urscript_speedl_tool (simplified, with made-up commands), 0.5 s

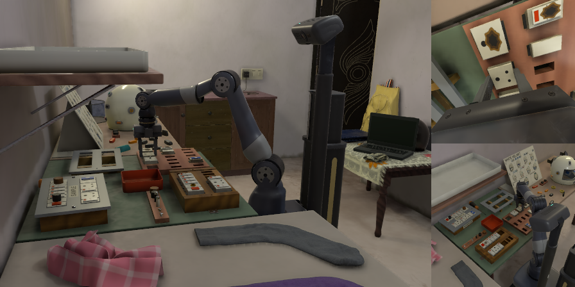R -273 445 1572, 0 100 0, 96 0 28, 48. Base. Camera 462, 0 25 97, 100 -1 0

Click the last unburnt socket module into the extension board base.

speedl(in_tool([-0.001, 0.000, -0.050, 0.00, 0.00, 0.00]), a=5)
rq_move(166)
set_base([0.000, 0.000, 0.000])
